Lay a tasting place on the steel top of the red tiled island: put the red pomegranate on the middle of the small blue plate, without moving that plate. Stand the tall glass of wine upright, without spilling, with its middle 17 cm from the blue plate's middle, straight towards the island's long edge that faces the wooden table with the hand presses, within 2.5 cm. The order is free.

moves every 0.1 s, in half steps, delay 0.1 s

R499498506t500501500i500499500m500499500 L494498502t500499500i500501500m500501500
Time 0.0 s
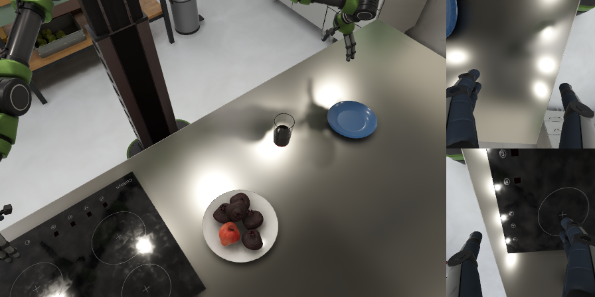C556 R322731336500600500557500418126t500425646i512574647m488574647e342654405 L603732530500600500443500582126t500575645i512426647m488426647e531654536

R515510494492504499500t500509500i500491500m500491500 L504498488493496493500t500491500i500509500m500509500
R539530479479508495500t500512500i500488500m500488500 L521500463478490483500t500488500i500512500m500512500
R571548465467514489500t500511499i500489499m500489499 L532502435463482472500t500489500i500511500m500511500
R595556454460520485500t500510499i500490499m500490499 L539500411451478466500t500496501i500502501m500502501
R613548452457528481500t500501500i500499500m500499500 L531498392444478466500t500483502i500512502m500512502
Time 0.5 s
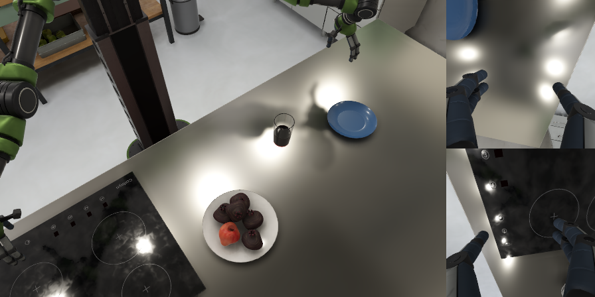C556 R329736331503599489553490416105t500438646i512560647m488560647e344659407 L607732523509599489439514578107t500563646i512438647m488438647e530658536

R625538455458532479500t500512501i500491501m500491501 L517496380439478470500t500495500i500504500m500504500
R633522462460536475500t500505500i500495500m500495500 L496494373435480475500t500484501i500514501m500514501
R638508470465538471500t500510501i500492501m500492501 L474492371434480480500t500506498i500497498m500497498
R643494480471540469500t500524499i500481500m500481500 L452490377436482489500
R644484488477540467500t500498500i500501500m500501500 L430490385438486495500
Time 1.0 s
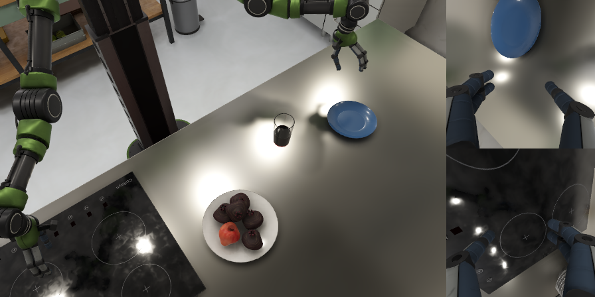C556 R354742322511592462529460413084t500449646i512551647m488551647e352675414 L609731498531584455435553554090t500553647i512446648m488446648e520676537

R644476498482542464500t500492499 L412492393441488503500
R643470504486542463500 L399494403445490509500
R641466512492544461500i500504499m500504499 L388496415450490516500t500501500i500499500m500499500
R640464518497544461500 L381498425455490520500
R641462525500546458500 L373500436459490525500
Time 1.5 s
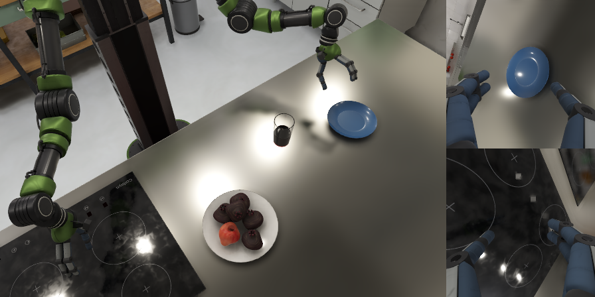C556 R386737321519583447489448415089t500446646i512553647m488553647e362685422 L589730476533562429428566523102t500560645i512441646m488441646e502697538

R639462529504546458500 L369500443462490529500
R639462534509548457500 L366502450466488534500
R639464536511550457500 L363504455466488539500
R639466541513552456500 L362506461470486544500
R639468544518554456500 L362506465470484548500
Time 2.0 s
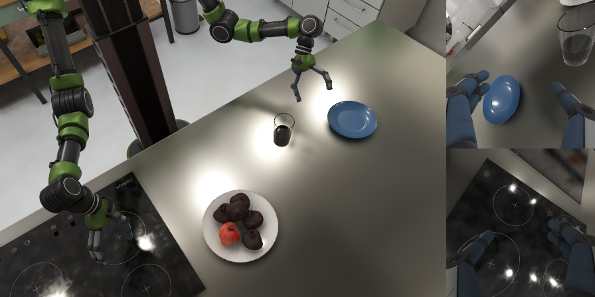C556 R411730326523580444452459422089t500446646i512553647m488553647e368690427 L566730466528551419415553504102t500560645i512441646m488441646e487707541

R636470546520556456500 L364506467475480555500
R634476547523558457500 L369508468477478561500
R630480548524560458500 L382508469480476561500
R627484547525562460500 L399510471484476560500
R621488546528562463500 L426506479489482547500
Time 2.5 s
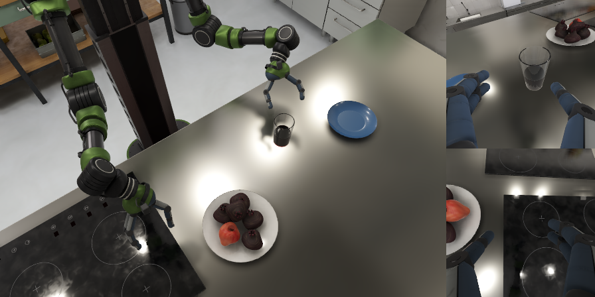C556 R437725335524581446418487445089t500446646i512553647m488553647e377693434 L540732459522547415403517484102t500560645i512441646m488441646e469715545

R618490546529564465500 L457504489494488529500
R613494545530564469500
R609498543531564471500
R604502539530566474500
R600506537530566476500
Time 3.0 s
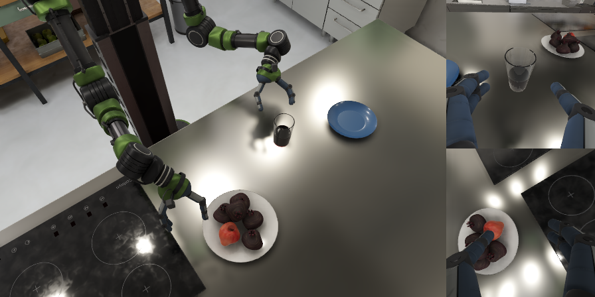C556 R460725343519586453402514485089t500446646i512553647m488553647e386694439 L533733457520548415403500477102t500560645i512441646m488441646e462717547

R596510535531568478500
R593512534532568482500
R590512529531566485500
R583514527529564489500
R564512521523550491500
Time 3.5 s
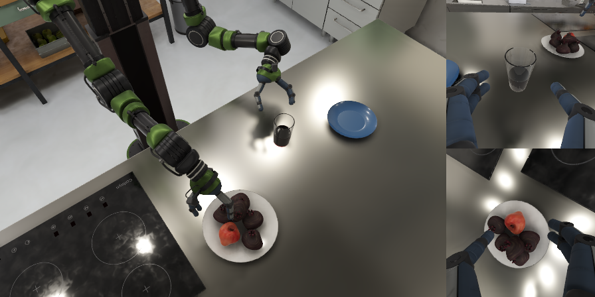C556 R479727349511593466409524534089t500446646i512553647m488553647e398688440 L533733457520548415403500477102t500560645i512441646m488441646e462717547

hold
hold
R501498504502506499500
hold
hold
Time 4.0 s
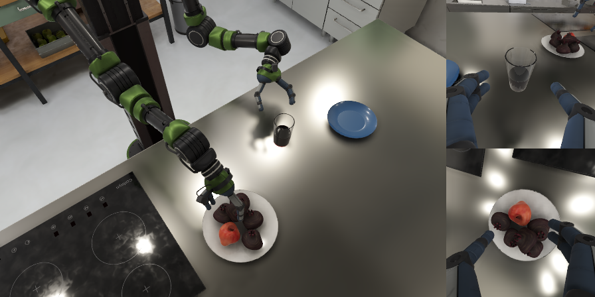C556 R486729352508595471417523551089t500446646i512553647m488553647e406681439 L534733457520548415403500477102t500560645i512441646m488441646e462717547

hold
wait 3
R494498502 L494496502
hold
R494498502
hold
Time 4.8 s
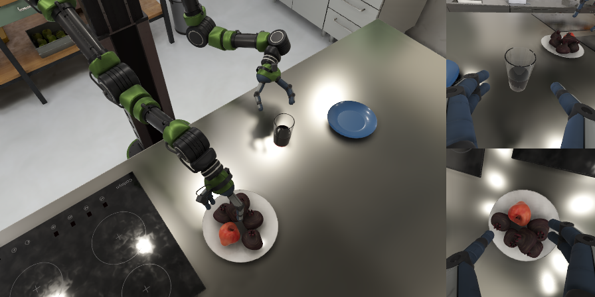C556 R485729352508595471418523552089t500446646i512553647m488553647e406681439 L533732457520548415403500477102t500560645i512441646m488441646e462717547

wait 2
L498496501
R497496502e502504496 Le507508495
Re502514496 Le507518495
Re504524495 Le509528496
Re504530495 Le511536495
Re505534494 L497496500e513540494
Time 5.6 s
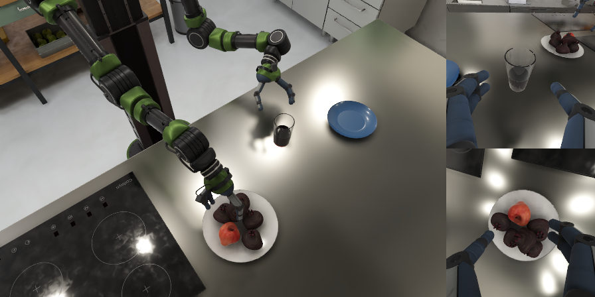C556 R485729352508595471418523552089t500446646i512553647m488553647e406683439 L533732457520548415403500477102t500560645i512441646m488441646e462719547

Re505538494 Le513546494
Re507540493 Le514550492
Re506542491 Le516552491
Re507540490 Le517552490
Re507540490 Le519550492
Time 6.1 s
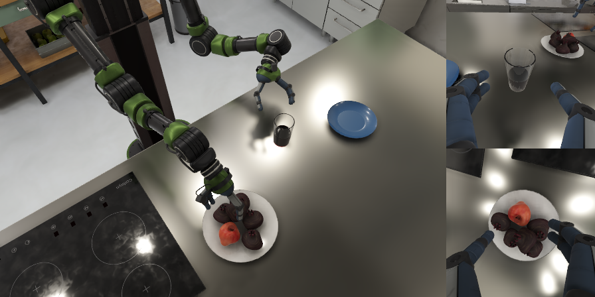C556 R485728352508595471418523552089t500446646i512553647m488553647e406692439 L533732457520548415403500477102t500560645i512441646m488441646e464728546

Re507536490 L498498501e520548491
Re507534490 Le517546490
Re507528490 Le517540490
Re507524493 Le516534491
R497500502 L497500502
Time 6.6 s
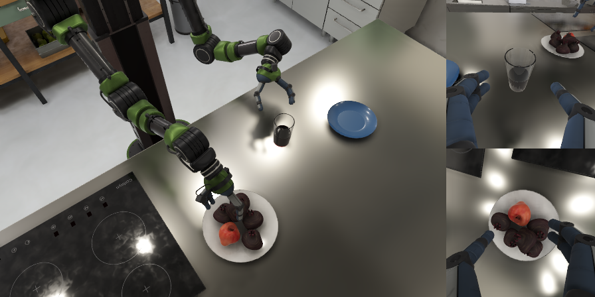C556 R485728352508595471418523552089t500446646i512553647m488553647e407700438 L533732457520548415403500477102t500560645i512441646m488441646e467738545

Re504512495 Le509518496
hold
hold
hold
hold
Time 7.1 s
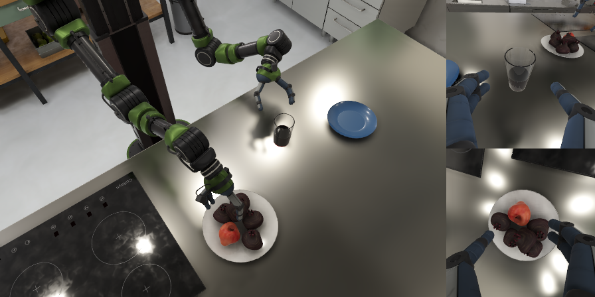C556 R485729352508595471418523552089t500446646i512553647m488553647e408703437 L533732457520548415403500477102t500560645i512441646m488441646e469741544

L505514477t500497500i500504500m500504500
L514530451t500495500i500505500m500505500
L519542430t500495500i500505500m500505500
R497500500 L520546422t500495500i500506500m500506500
L518542428t500495500i500505500m500505500
L514536436t500495500
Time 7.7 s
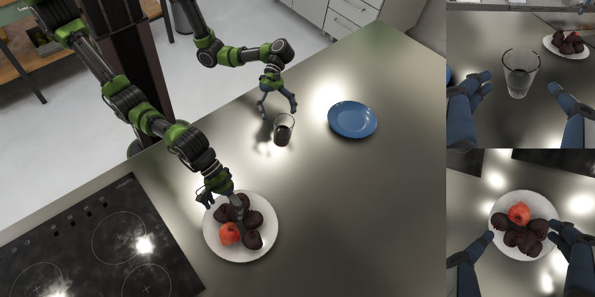C556 R485729352508595471418523552089t500446646i512553647m488553647e408703437 L536738448520548415403500477091t500555645i512447646m488447646e471740541

L510528449500500500500t500485500i500511501m500511501
L507522458t500495500i500504500m500504500
L503514473t500502500i500499500m500499500
Lt500507500
hold
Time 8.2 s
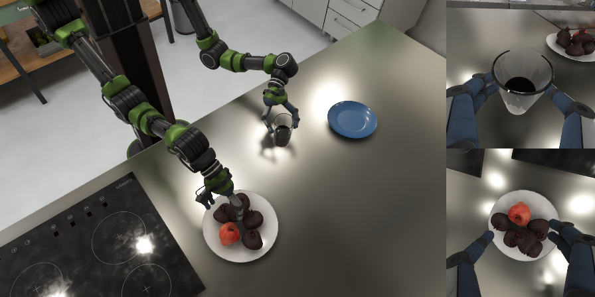C556 R485729352508595471418523552089t500446646i512553647m488553647e408703437 L539744438520548415403500477075t500546646i512454647m488454647e475738536

hold
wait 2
Lt500495500i500505500m500505500
hold
Lt500495500i500505500m500505500
Lt500495500i500505500m500505500
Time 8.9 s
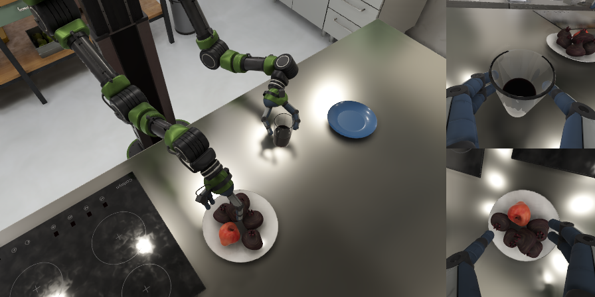C556 R485729352508595471418523552089t500446646i512553647m488553647e408703437 L539744437520548415403500477075t500546646i512455647m488455647e475738536

Lt500495500i500505500m500505500
Lt500495500i500505500m500505500
Lt500495500i500505500m500505500
Lt500495500i500505500m500499500
Lt500501500i500501500m500499500
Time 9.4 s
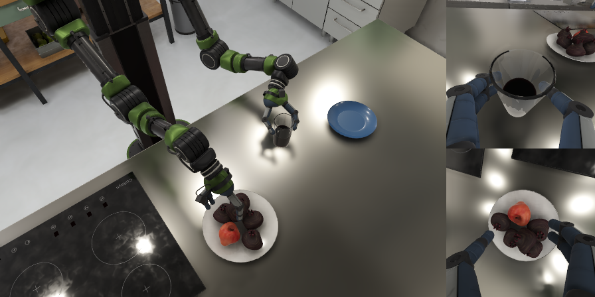C556 R485729352508595471418523552089t500446646i512553647m488553647e408703437 L539744437520548415403500477064t500541646i512460647m488459647e475738536

Lt500492499i500506499m500507499
Lt500483497i500512498m500514498
Lt500476494i500518497m500519497
L498490501t500478495
L498478501t500478495i500519497m500520497
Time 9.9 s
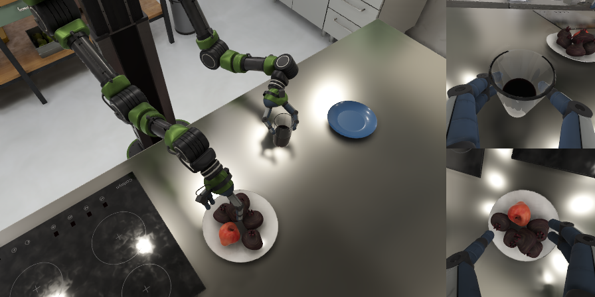C556 R485729352508595471418523552089t500446646i512553647m488553647e408703437 L539744437520548415403500477060t500538645i512462646m488460646e475738536

L498462501
L498448501
L497450502
L497464502
L497480502
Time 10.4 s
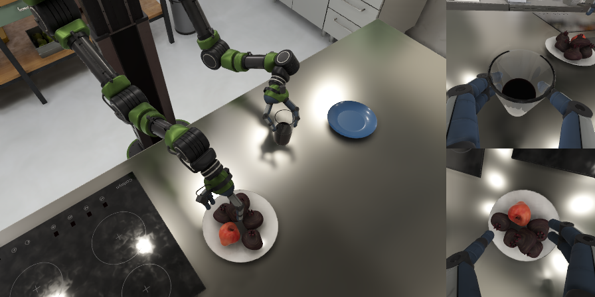C556 R485729352508595471418523552089t500446646i512553647m488553647e408703437 L539738437520548415403500477059t500537645i512462646m488460646e476737535

hold
hold
hold
L512496528500492500500
L531496554500484500500
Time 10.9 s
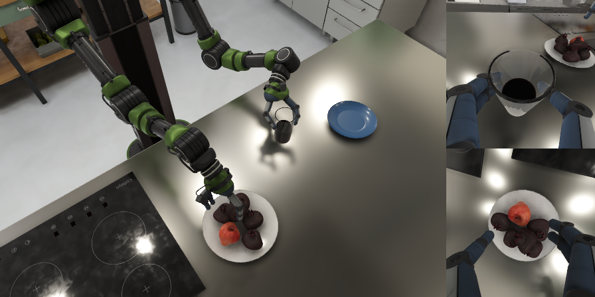C556 R485729352508595471418523552089t500446646i512553647m488553647e408703437 L539736437520548415403500477059t500537645i512462646m488460646e476737535

L553498585500476500500
L569498603500472500500
L580498612500470500500
L584496615500470500500
L586496613500472500500
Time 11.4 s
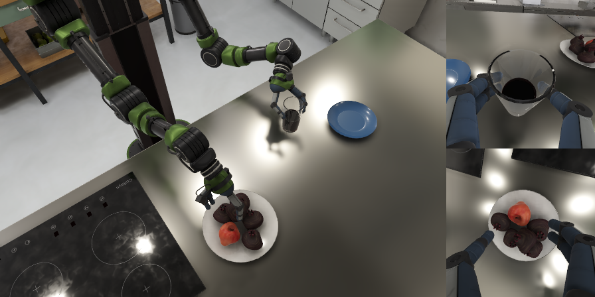C556 R485729352508595471418523552089t500446646i512553647m488553647e408703437 L549737452532548418407500464059t500537645i512462646m488460646e475739541

L587494612500474500500
L589494611499476498500
L589496611500476497500
L585498606502478499500
L580502598502478499500
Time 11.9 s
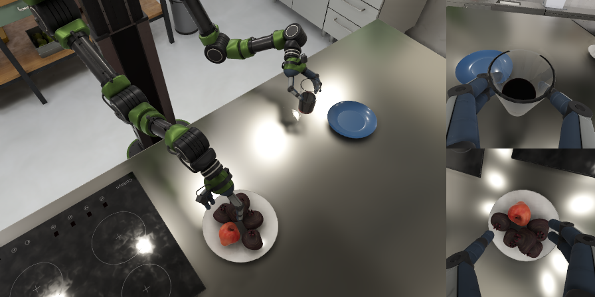C556 R485729352508595471418523552089t500446646i512553647m488553647e408703437 L568736474546548425415500448059t500537645i512462646m488460646e478738547

L570506585500480500500
L559512573500482500500
L544522555500484500500
L529528538502486499500
L515530521502490499500
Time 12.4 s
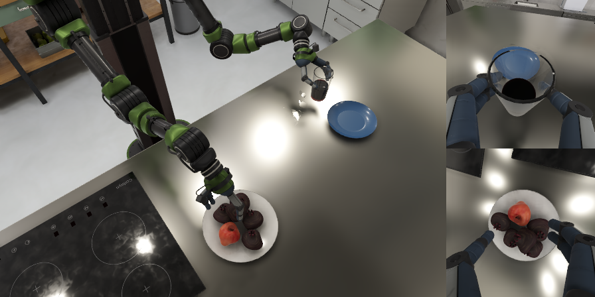C556 R485729352508595471417523552089t500446646i512553647m488553647e408703437 L583740491555548432423499437059t500537645i512462646m488460646e483737552

L505526511
L498518504500496500500
hold
hold
hold
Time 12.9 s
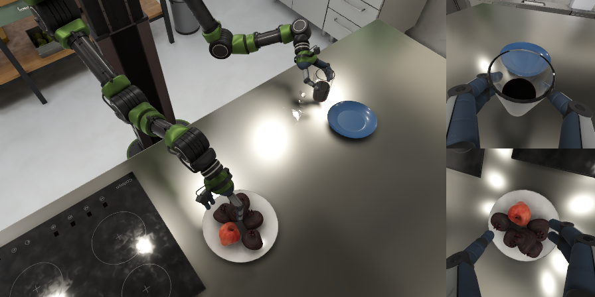C556 R485729352508595471418523552089t500446646i512553647m488553647e408703437 L585744493558548434425500434059t500537645i512462646m488460646e482737552

R493526490499496496500t500504500i500496500m500496500 L496498501t500483497i500515498m500515498
R491556477497490492500t500505500i500495500m500495500 Lt500494500i500505500m500505500
R488584466496488491500t500505500i500495500m500495500 Lt500501500i500499500m500499500
R492594464496488491500t500508500i500493500m500493500 Lt500502500i500498500m500498500
R497588468497492492500t500501500i500499500m500499500 Lt500503500i500497500m500497500
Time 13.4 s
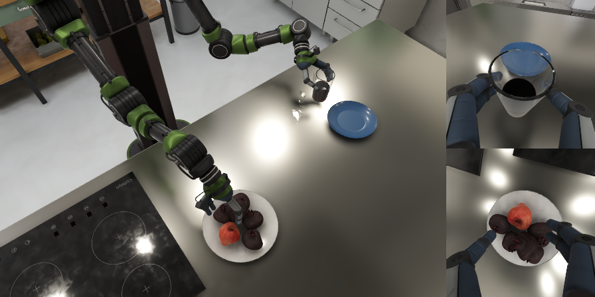C556 R485735349512595471416525548081t500451646i512549647m488549647e406704436 L585744493558548435425500434062t500539645i512461647m488459646e481737552

R503576473 Lt500503500i500496500m500496500
R506560481i500501500m500501500 Lt500511500i500490500m500490500
R504548485 L496496505m500493500
R504540488 L486488515t500507500i500494500m500496500
R502534489 L472478530
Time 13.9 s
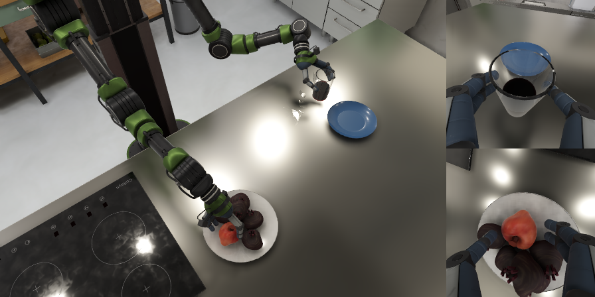C556 R486751343516594470415528545078t500452646i512547647m488547647e405701433 L584744493558548435425500433082t500550645i512451647m488450647e481738552

R500524493 L458466545
L446456555
L441452562
L441452562
L456466546
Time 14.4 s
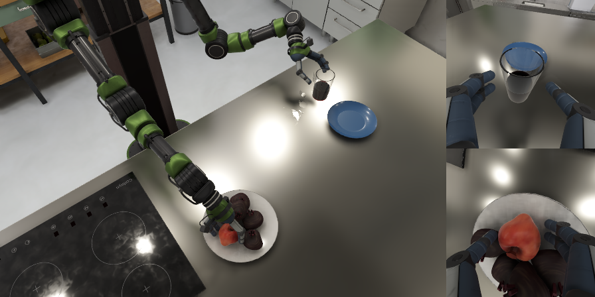C556 R486755342516594470415529545078t500452646i512547647m488547647e406699432 L576737502558548435425500433084t500551645i512450647m488450647e475740555

L474478526
hold
hold
hold
hold
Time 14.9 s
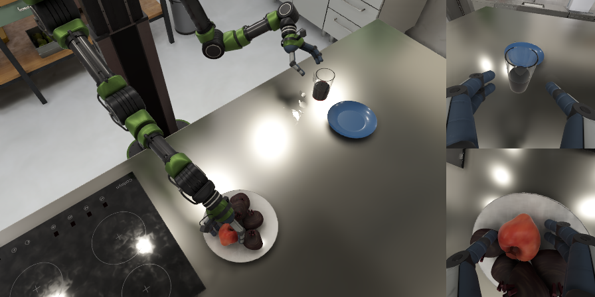C556 R487755342516594470415529545078t500452646i512547647m488547647e406699432 L572734507558548435425500433084t500551645i512450647m488450647e473741556

hold
hold
R495496503
hold
hold
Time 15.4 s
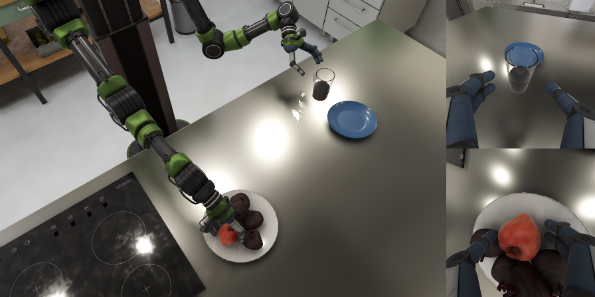C556 R486755342516594470415529545078t500452646i512547647m488547647e406699432 L572734507558548435425500433084t500551645i512450647m488450647e473741556

hold
hold
Rt500505500i500495500m500495500
hold
Rt500501500i500495500m500495500
